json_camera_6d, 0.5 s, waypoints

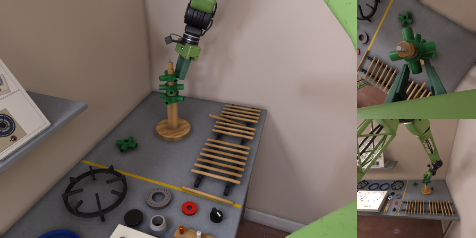R 1 -163 1071, -29 87 40, -39 -49 78, 36. Base. Camera 688, -3 -84 -54
{"arm": {"position": [0.001, -0.163, 1.071], "rotation": [-0.872, -0.073, -0.484, -0.391, -0.490, 0.779], "gripper": 0.036}, "base": [0.000, 0.000, 0.000]}

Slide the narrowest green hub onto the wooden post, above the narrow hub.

{"arm": {"position": [-0.007, -0.224, 1.027], "rotation": [-0.847, -0.037, -0.531, -0.452, -0.475, 0.755], "gripper": 0.036}, "base": [0.000, 0.000, 0.000]}
